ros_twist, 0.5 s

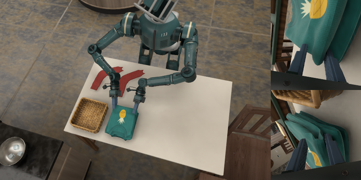R 609 -166 70, 81 18 -56, -57 -2 -82, 33. L 606 -20 69, 82 -9 -56, -56 -2 -83, 32. Base. Camera 1081 244 1407, -42 -20 -88, -29 95 -8

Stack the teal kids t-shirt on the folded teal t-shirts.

right_twist: {linear: {x: -0.066, y: -0.002, z: 0.005}, angular: {x: -0.01, y: 0.11, z: 0.00}}
right_gripper: {position: 0.034}
left_twist: {linear: {x: -0.065, y: 0.000, z: 0.005}, angular: {x: 0.00, y: 0.12, z: 0.00}}
left_gripper: {position: 0.034}
cmd_vel: {linear: {x: 0.000, y: 0.000}, angular: {z: 0.000}}
